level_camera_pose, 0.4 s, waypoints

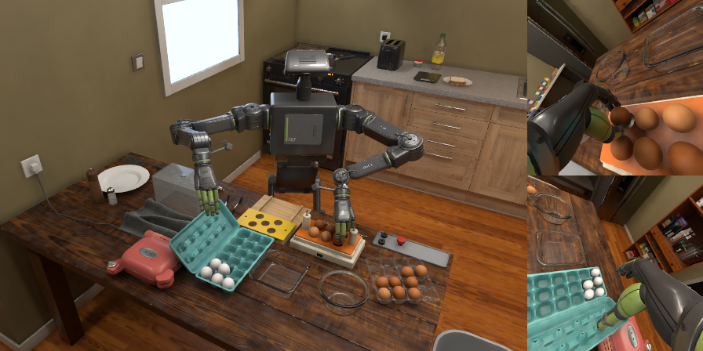R -178 854 1224, 1 100 0, 29 0 -96, 96, tips 15 -12 123, 21 106 124, 4 106 125, -13 107 122, -28 104 102. L 298 1035 1266, 5 99 -14, 4 13 99, 33, tips 16 -23 124, 24 -71 125, 6 -70 125, -10 -43 55, -22 -42 50. Base. Camera 1910, 0 52 86, 100 -1 0
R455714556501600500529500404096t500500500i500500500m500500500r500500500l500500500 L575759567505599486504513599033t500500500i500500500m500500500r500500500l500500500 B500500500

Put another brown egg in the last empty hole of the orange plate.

L574763567505599486504513599019t502482495i499510498m500509497
